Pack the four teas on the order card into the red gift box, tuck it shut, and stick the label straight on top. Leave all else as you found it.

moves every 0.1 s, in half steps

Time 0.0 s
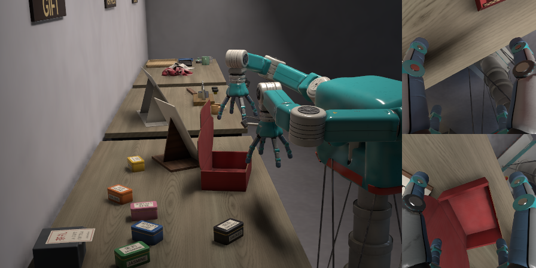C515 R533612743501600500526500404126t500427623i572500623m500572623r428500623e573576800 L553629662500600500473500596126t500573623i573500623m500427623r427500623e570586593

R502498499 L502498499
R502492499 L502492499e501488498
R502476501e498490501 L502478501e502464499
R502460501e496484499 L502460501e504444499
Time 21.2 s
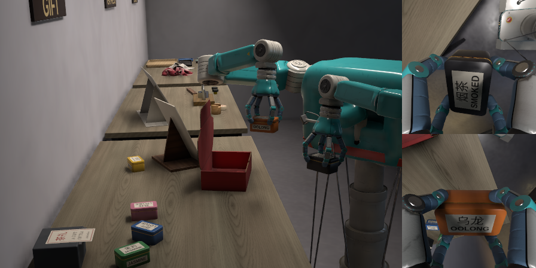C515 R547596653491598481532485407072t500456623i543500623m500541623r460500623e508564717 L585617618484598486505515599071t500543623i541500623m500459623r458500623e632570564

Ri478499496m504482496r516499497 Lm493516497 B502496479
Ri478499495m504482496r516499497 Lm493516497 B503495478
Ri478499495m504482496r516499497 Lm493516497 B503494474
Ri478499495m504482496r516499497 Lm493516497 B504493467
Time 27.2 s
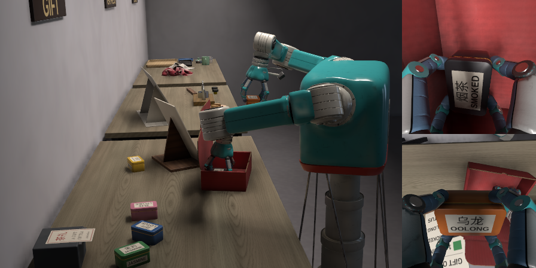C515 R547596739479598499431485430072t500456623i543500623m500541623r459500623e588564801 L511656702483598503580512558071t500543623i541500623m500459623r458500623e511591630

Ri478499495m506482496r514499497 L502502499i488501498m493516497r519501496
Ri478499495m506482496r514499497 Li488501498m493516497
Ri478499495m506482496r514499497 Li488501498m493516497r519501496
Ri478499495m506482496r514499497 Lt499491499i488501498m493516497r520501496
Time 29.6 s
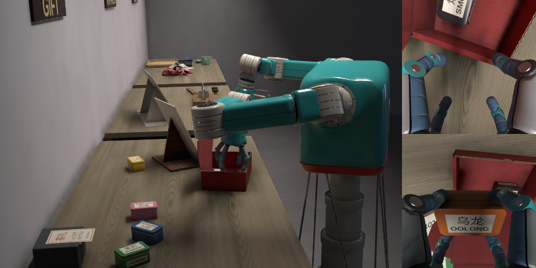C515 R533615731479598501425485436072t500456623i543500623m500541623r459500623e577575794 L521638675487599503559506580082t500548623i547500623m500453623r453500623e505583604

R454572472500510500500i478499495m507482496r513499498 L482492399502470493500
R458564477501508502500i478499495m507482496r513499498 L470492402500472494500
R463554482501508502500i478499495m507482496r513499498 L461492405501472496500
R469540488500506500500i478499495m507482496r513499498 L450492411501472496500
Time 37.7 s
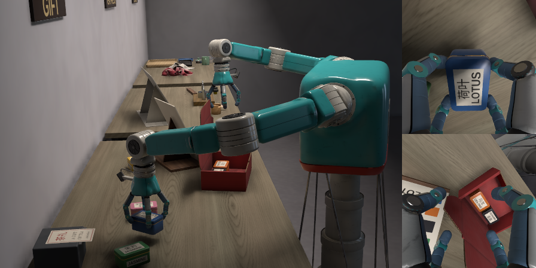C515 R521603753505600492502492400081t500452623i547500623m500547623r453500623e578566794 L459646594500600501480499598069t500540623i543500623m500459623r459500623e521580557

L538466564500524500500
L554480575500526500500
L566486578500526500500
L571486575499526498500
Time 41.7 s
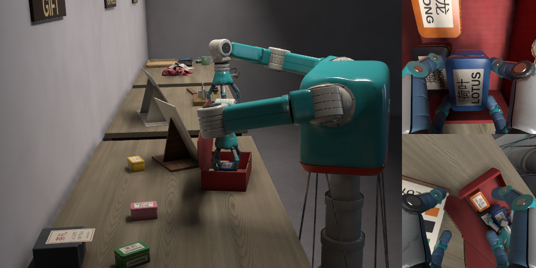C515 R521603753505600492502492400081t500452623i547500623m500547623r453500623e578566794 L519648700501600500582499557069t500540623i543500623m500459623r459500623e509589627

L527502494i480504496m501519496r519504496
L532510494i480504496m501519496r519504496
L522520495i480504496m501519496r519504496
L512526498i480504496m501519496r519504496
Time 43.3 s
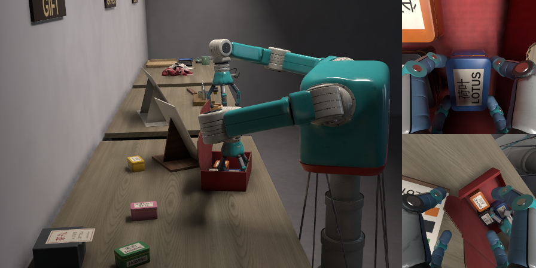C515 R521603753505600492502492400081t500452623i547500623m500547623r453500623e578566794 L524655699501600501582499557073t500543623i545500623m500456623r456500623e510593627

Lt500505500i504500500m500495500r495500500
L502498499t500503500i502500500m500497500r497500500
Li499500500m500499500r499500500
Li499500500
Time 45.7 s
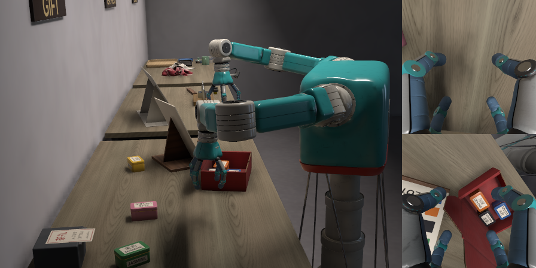C515 R521603753505600492502492400081t500452623i547500623m500547623r453500623e578566794 L501634627496600498560504580082t500548623i548500623m500452623r452500623e522571556

L447494414497486503500
L445494414499486502500
L443494415499484504500
L441494416499484504500
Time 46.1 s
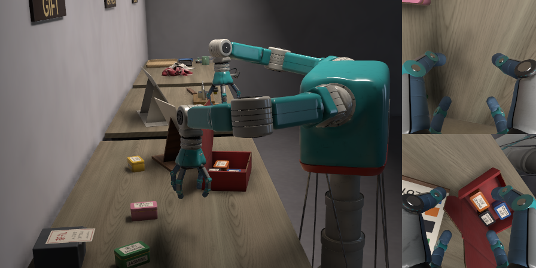C515 R521603753505600492502492400081t500452623i547500623m500547623r453500623e578566794 L489634608495600496551506586082t500548623i548500623m500452623r452500623e530567548

L438494419499484504500
L438494421497484505500
L436496421497484505500
L434496422499484504500
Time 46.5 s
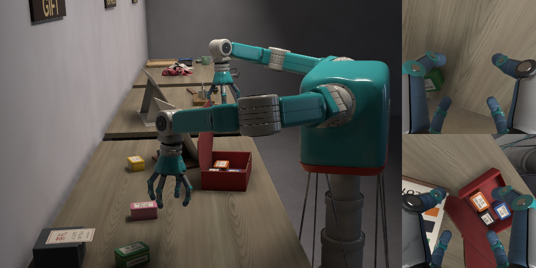C515 R521603753505600492502492400081t500452623i547500623m500547623r453500623e578566794 L473633587492599494538508592082t500548623i548500623m500452623r452500623e533566545

L434500422499484504500
L434502422499484504500
L440508426499484504500
L449514436499484504500e484510515
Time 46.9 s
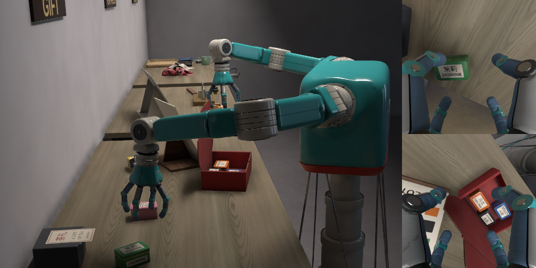C515 R521603753505600492502492400081t500452623i547500623m500547623r453500623e578566794 L458634570490599494526509596082t500548623i548500623m500452623r452500623e530569547

L463518448497488505500e485508513
L479522465499490504500e490514507
L492520480e493512504
L500510492e498508501
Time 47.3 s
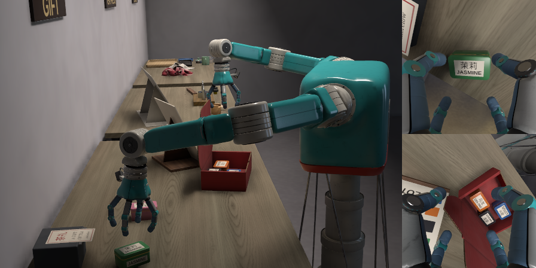C515 R521603753505600492502492400081t500452623i547500623m500547623r453500623e578566794 L453639562489599492518510598082t500548623i548500623m500452623r452500623e528572549

L500498500
hold
hold
hold
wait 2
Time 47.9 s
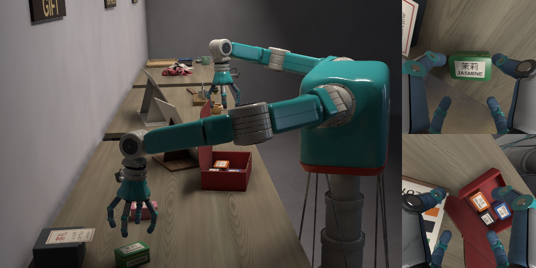C515 R521603753505600492502492400081t500452623i547500623m500547623r453500623e578566794 L452639562488599492518510598082t500548623i548500623m500452623r452500623e528572549

L504496499
hold
hold
hold
L500514492500498500500t500506500i506500500m500494500r494500500
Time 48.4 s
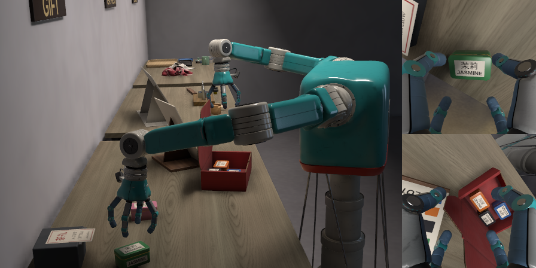C515 R521603753505600492502492400081t500452623i547500623m500547623r453500623e578566794 L453639562488599492518510598082t500548623i548500623m500452623r452500623e528572549

L500532485500496500500
L501542489
L501544496500498500500
L503540497
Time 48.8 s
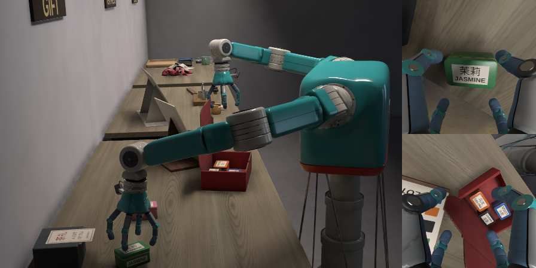C515 R521603753505600492502492400081t500452623i547500623m500547623r453500623e578566794 L452648560489599492516510598093t500553623i553500623m500447623r447500623e527576550

L502534499
L502530499
L502526499
L502514501
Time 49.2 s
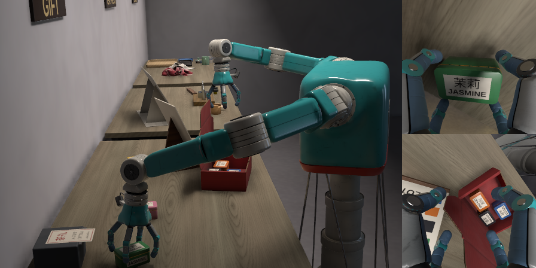C515 R521603753505600492502492400081t500452623i547500623m500547623r453500623e578566794 L452656559489599492516510598093t500553623i553500623m500447623r447500623e526580551

hold
hold
R493490519500504500500 Lt500493500i496500500m500504500r505500500
R482482537500510500500 Lt500485500i488500500m500512500r513500500
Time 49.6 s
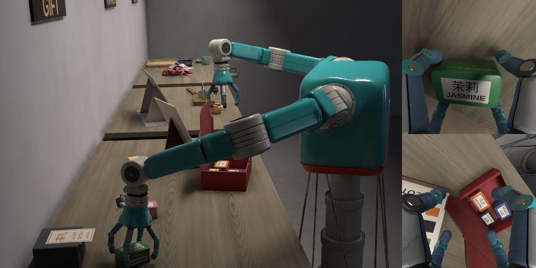C515 R520603754505600492500492400081t500452623i547500623m500547623r453500623e578566794 L453656560489599492516510598092t500552623i553500623m500447623r447500623e526580551

R464480547502518499500 Li488500500
R447482545502522499500 Lt500492500i488500500m500512500r512500500
R436490524502522499500 Lt500502500i495500500m500505500r500500501
R437502498503522497500 Lt500498500i496500500r505500500
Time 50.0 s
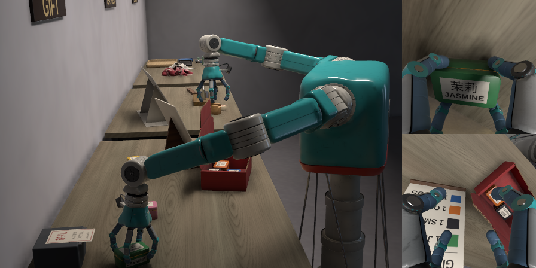C515 R509600763505600492485493401081t500452623i547500623m500547623r453500623e573564789 L453656560489599492516510598072t500542623i543500623m500457623r456500623e526580551

R454508480503518497500 Lt500491498i489500498m500511498r513500498
R475508474502514499500 L500496500t500485497i481500496m500519496r522500495
R493504483 L502488499t500485497i479500495m500521495r522500495
R500500494500502500500 L502476499
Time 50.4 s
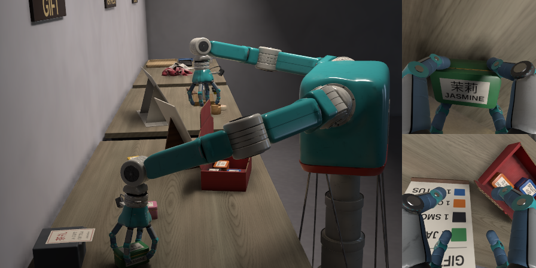C515 R502602759506600493475494403081t500452623i547500623m500547623r453500623e567564782 L452656560489599492516510598068t500540623i541500623m500459623r458500623e526580551

R502498499500502500500 L502458499
R502496499 L504446505500502500500
L513444529500512500500i481501496r522501495
L529450560499522498500
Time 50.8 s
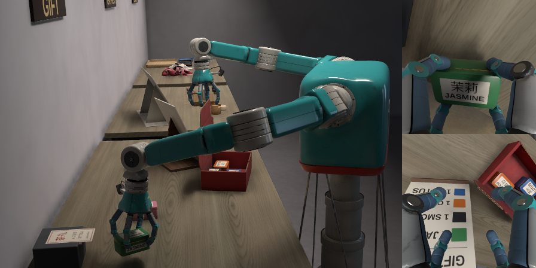C515 R502602759506600493474494404081t500452623i547500623m500547623r453500623e567564782 L453647561489599492518510598068t500540623i541500623m500459623r458500623e528575549

L543460579501526498500
L552474587501530498500
L557480589502532499500
L561482590502532499500
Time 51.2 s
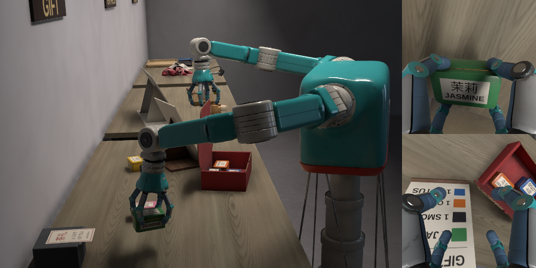C515 R502602759506600493474494404081t500452623i547500623m500547623r453500623e567564782 L464640581488599495541509591068t500540623i541500623m500459623r458500623e531570546

L563484590501532498500
L562486588501532498500i481501496m499519496r521501495
L564486587501532498500i481501496m499519496r522501495
L564484585501534496500i481502496m499519496r522501495
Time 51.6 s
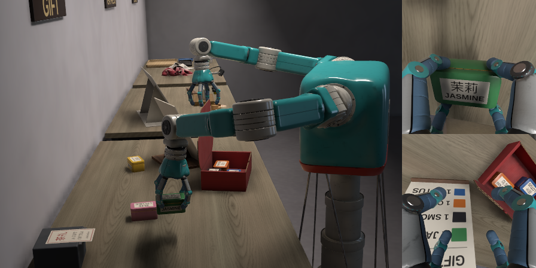C515 R502602759506600493474494404081t500452623i547500623m500547623r453500623e567564782 L478637601488599498562509578068t500540623i541500623m500459623r458500623e530569547

L564484585501536496500i481502496m499519496r521502495e477500522
L564484585501536498500i481502496m499519496r521502495e475498527
L564486585501534498500i481502496m499519496r521502495
L566488585499536496500i481502496m499519496r521502495
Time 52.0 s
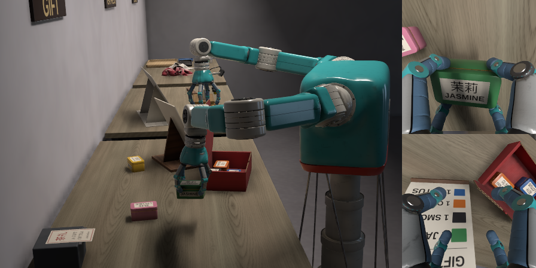C515 R502602759506600493474494404081t500452623i547500623m500547623r453500623e567564782 L490635618490600501579507560068t500540623i541500623m500459623r458500623e524570553

L560482586501536498500i481502496m499519496r521502495
L559484584501536498500i481502496m499519496r521502495
L557486585499538498500i481502496m499519496r521502495
L555488586499538498500i481502496m498519496r521502495
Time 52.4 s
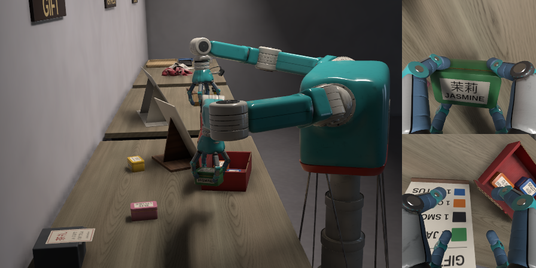C515 R502602759506600493474494404081t500452623i547500623m500547623r453500623e567564782 L505632639493600503594506532068t500540623i541500623m500459623r458500623e515574566

L553490584499536498500i481502496m498519496r521502495
L550490583499536498500i481502496m498519496r521502495
L546490582499536498500i481503496m498519496r521503495
L542490583499538498500i481503496m498519496r521503495
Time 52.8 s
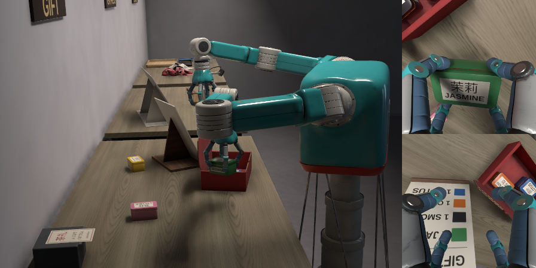C515 R502602759506600493474494404081t500452623i547500623m500547623r453500623e567564782 L516630658495600504600505504068t500540623i541500623m500459623r458500623e507577585

L540492584499538498500i481503496m498519496r521503495e482502593
L538494584499536498500i481503496m498519496r521503495e489498593
L535494586500536500500i481503496m498519496r521503495
L532496584500538500500i481503496m498519496r521503495
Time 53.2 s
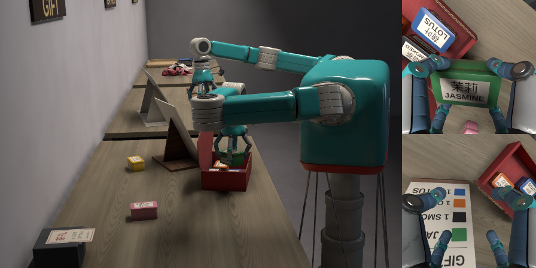C515 R502602759506600493474494404081t500452623i547500623m500547623r453500623e567564782 L524629678497600504597503476068t500540623i541500623m500459623r458500623e505577606

L528496584499538498500i481503496m498519496r522503495
L523498583498536499500i481503496m498519496r522503495
L519500584498536501500i481503496m498519496r522503495
L517502585500536500500i481503496m498519496r522503495
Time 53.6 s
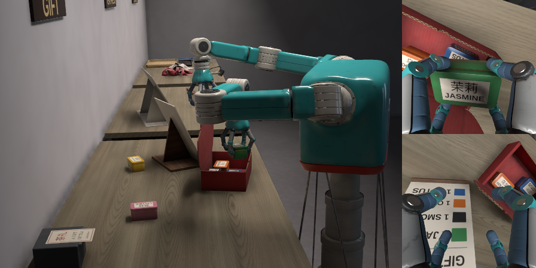C515 R502602759506600493474494404081t500452623i547500623m500547623r453500623e567564782 L529630697500600502586501449068t500540623i541500623m500459623r458500623e507577626

L513504584500536500500i481503496m498519496r522503495
L508504581499536502500t500486497i481503496m498518496r522503495
L503504572499534502500i481503497m498518497r522503495
L498506563500530500500i481503497m498518497r522503495
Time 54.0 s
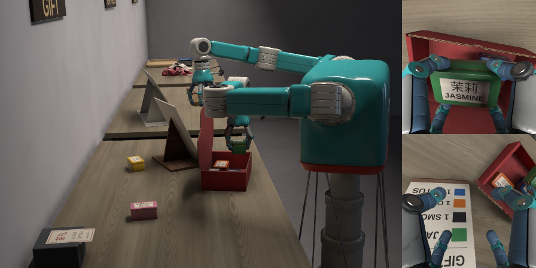C515 R502602759506600493474494404081t500452623i547500623m500547623r453500623e567564782 L531631714500600501569501428068t500540623i541500623m500459623r458500623e514577643

L493508546500524500500i481503497m498518497r522503495
L490506530501518502500i481503496m498518497r522503495
L494502514i481504496m498518496r522503495
Li481504496m498518496r522504495
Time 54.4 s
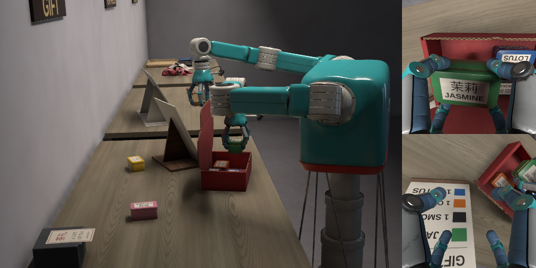C515 R502602759506600493474494404081t500452623i547500623m500547623r453500623e567564782 L529633722500600500559500419068t500540623i541500623m500459623r458500623e518577650

L504498499500500500500i481504496m497518496r522504495
Li481504496m497518497r522504495
L502500499i481504496m497518497r522504495
L501516498i481504496m497518497r522504495
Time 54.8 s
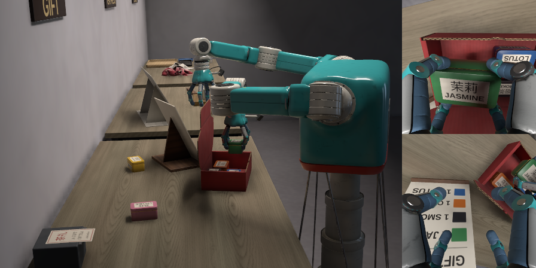C515 R502602759506600493474494404081t500452623i547500623m500547623r453500623e567564782 L529633722500600500559500419068t500540623i541500623m500459623r458500623e518578650

L503536495i481504496m497518497r522504495
L503548497i481504496m497518496r522504495
L502552499498500501500i482504496m497518496r522504495
L494540502i482504496m497518496r522504495
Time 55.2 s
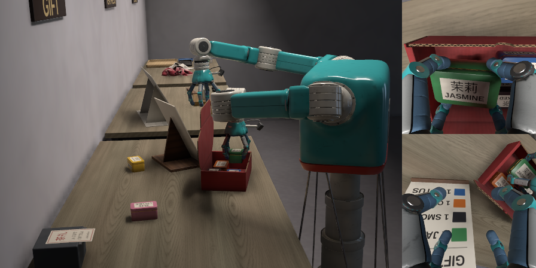C515 R502602759506600493474494404081t500452623i547500623m500547623r453500623e567564782 L529644721500600500559500419068t500540623i541500623m500459623r458500623e519583650

L485524500i482504496m497518497r522504495
L478508503i482504496m497518497r522504495
L474502504i482504496m497518497r522504495
L482498503i482504496m497518497r522504495
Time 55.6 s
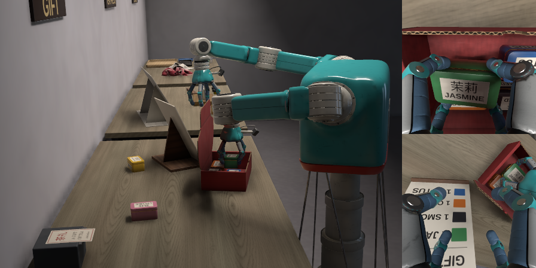C515 R502602759506600493474494404081t500452623i547500623m500547623r453500623e567564782 L524648722500600500559500419068t500540623i541500623m500459623r458500623e520585650

L498498501i482504496m497518497r522504495
L518500497i482504496m497518497r522504495
L532506494504500501500i482504496m497518496r522504495
L527516494510500499500i482504496m497518496r522504495
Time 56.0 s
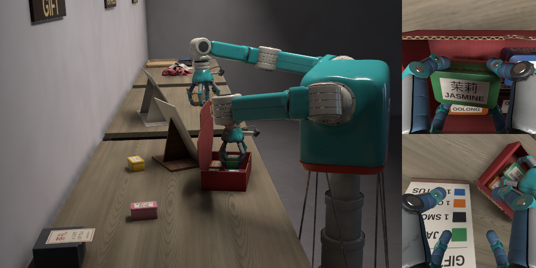C515 R502602759506600493474494404081t500452623i547500623m500547623r453500623e567564782 L526649722500600500559500419068t500540623i541500623m500459623r458500623e520586650

L517526495516500497500i482504496m497517496r522504495
L508526498515500495500i482504496m497517497r522504495
L502520501513500496500i482504496m497517497r522504495
L502510501510500499500i482504496m497517497r522504495
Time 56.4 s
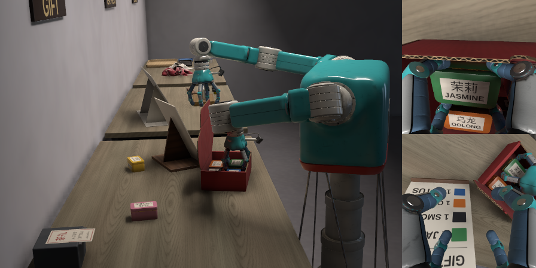C515 R502602759506600493474494404081t500452623i547500623m500547623r453500623e567564782 L529654722502599510559507420068t500540623i541500623m500459623r458500623e517590645

Li482505496m497517497r522504495
L502498499500500500500i482505496m497517497r522504495
Li482505496m497517497r522504495
L502496499i482505496m497517497r522505495
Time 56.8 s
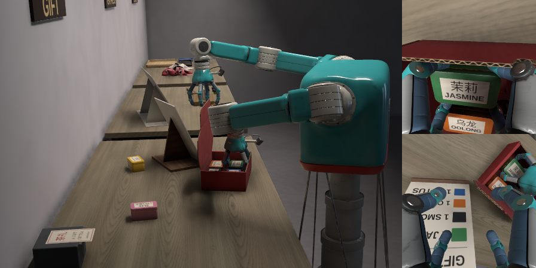C515 R502602759506600493474494404081t500452623i547500623m500547623r453500623e567564782 L529656722502599513559510420068t500540623i541500623m500459623r458500623e517591644

R503498497500498500500 Lt500489498i486503498m497513498r517503497
R507506488500494500500 Lt500496499i495501499m499504499r506501499
R509514476499492502500 Lt500501500i501500500m500499500r499500500
R506516473499490502500 Lt500502500i502500500m500498500r498500500
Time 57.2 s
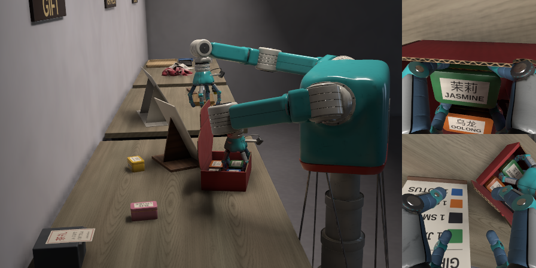C515 R503604756506600492478494403081t500452623i547500623m500547623r453500623e567565783 L529655722502599513559509420070t500541623i542500623m500457623r457500623e517591644

R505514475498490501500 Lt500503500i503500500m500497500r497500500
R504508484 Lt500504500i504500500m500496500r496500500
L502494499t500506500i505500500m500495500r495500500
L502482499r498500500
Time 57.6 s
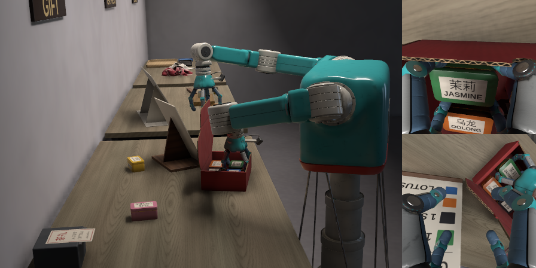C515 R503606753506599492482493402081t500452623i547500623m500547623r453500623e567567782 L529655722502599513559509420078t500545623i546500623m500454623r453500623e517591644

L501466498i502500500m500499500
L501444498t500501500e491478499
Re502496501 L501430491500498500500e487472491
L501430468498488499500
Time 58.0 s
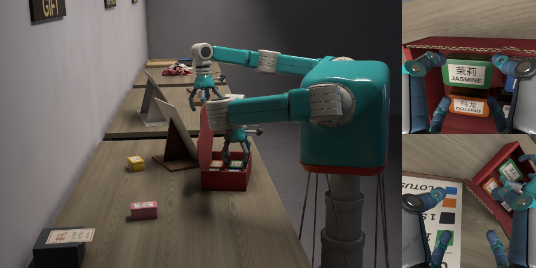C515 R503607753506599492482493402081t500452623i547500623m500547623r453500623e567566782 L529644721502599513560509420082t500548623i548500623m500452623r452500623e515586643

L502434445497478497500
L501440427496474495500
L496446420496474495500
L491448417496474495500
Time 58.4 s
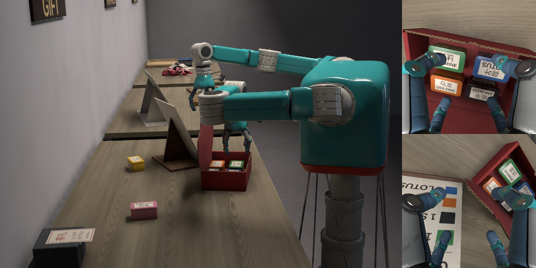C515 R503606753506599492482493402081t500452623i547500623m500547623r453500623e567566782 L528631706503599512573506432082t500548623i548500623m500452623r452500623e509579630

L487446416496474495500
L479446417494476495500
L472446421494476495500
L465444427496476495500
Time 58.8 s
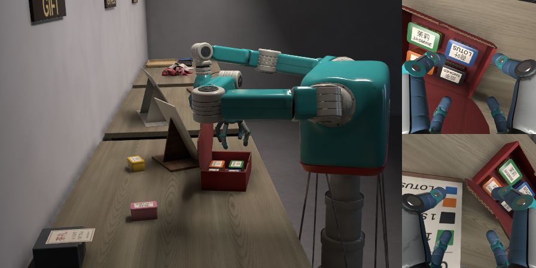C515 R503606753506599492482493402081t500452623i547500623m500547623r453500623e567566782 L525621690504599510584502445082t500548623i548500623m500452623r452500623e505573613

L459442429496478495500
L451444435495480497500
L443444442495480497500
L432446454495480497500
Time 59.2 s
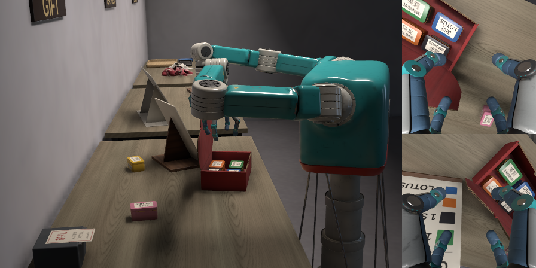C515 R503606753506599492482493402081t500452623i547500623m500547623r453500623e567566782 L514609675505600508592498460082t500548623i548500623m500452623r452500623e505566598

L423450467497482497500
L417460488497482497500
L417476509496482499500
L436500530496486499500
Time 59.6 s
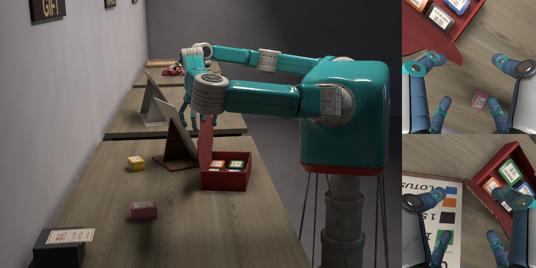C515 R503606753506599492482493402081t500452623i547500623m500547623r453500623e567566782 L495599670508600506597494476082t500548623i548500623m500452623r452500623e506562598

L461520543498488499500
L488528541500490500500
L502524533500494500500
L505512517
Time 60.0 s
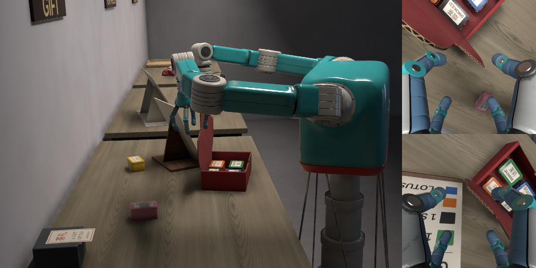C515 R503606753506599492482493402081t500452623i547500623m500547623r453500623e567566782 L490605679509599505598492483082t500548623i548500623m500452623r452500623e505565607

hold
hold
hold
L502498499
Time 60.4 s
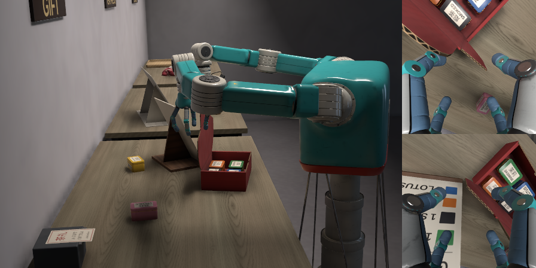C515 R503606753506599492482493402081t500452623i547500623m500547623r453500623e567566782 L490605679509599506598493483082t500548623i548500623m500452623r452500623e505565608

R493498496500498500500 L497498497500498500500 B498500498
R486498496 L491498497 B494500495
R487496498 L487496498 B492500491
R490494503501500502500 L490494503 B493500489
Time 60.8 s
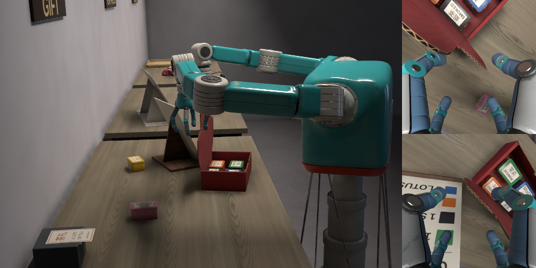C515 R503606753506599492482493402081t500452623i547500623m500547623r453500623e568566779 L490605679509599506598492483082t500548623i548500623m500452623r452500623e506565608

R493496504 L494496506 B495500490
R494498500 L496498499
R496498493500498500500 L500498492500498500500
R495498491 L501498489500496500500
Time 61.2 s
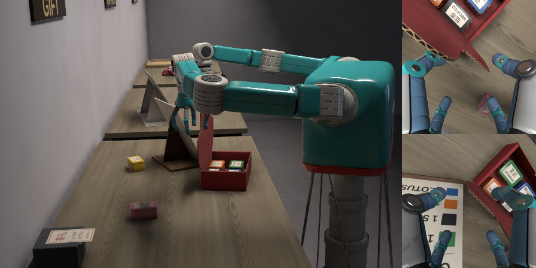C515 R504606754506599492481493402081t500452623i547500623m500547623r453500623e570565778 L490605681509599505598492482082t500548623i548500623m500452623r452500623e506565610

R496496493500498500500 L501496489
R498496494 L502496493
R499498496
hold
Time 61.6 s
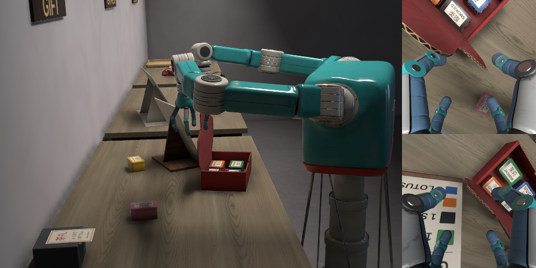C515 R503606753506599492482493402081t500452623i547500623m500547623r453500623e569565776 L490605680509599505598492483082t500548623i548500623m500452623r452500623e506565608

L501498498
hold
hold
R502504501t500506500i494500500m500494500r506500500 L506506498500498500500t500494500i494500500m500506500r506500500 B500500500
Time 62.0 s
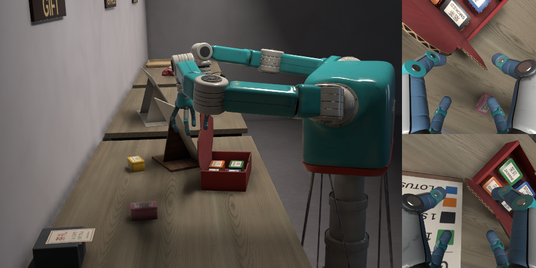C515 R503606753506599492482493402081t500452623i547500623m500547623r453500623e569565776 L490606679509599506598492483082t500548623i548500623m500452623r452500623e506565608

R504512501t500512500i488500500m500488500r512500500 L510516499501496502500t500488500i488500500m500512500r512500500
R506518500t500512500m500488500r512500500 L510518499501496502500t500488500i488500500m500512500r512500500
R506518500t500512500i488500500m500488500r512500500 L506516498t500488500i488500500m500512500r512500500
R504516499t500512500i488500500m500488500r512500500 L506516498t500488500i488500500m500512500r512500500
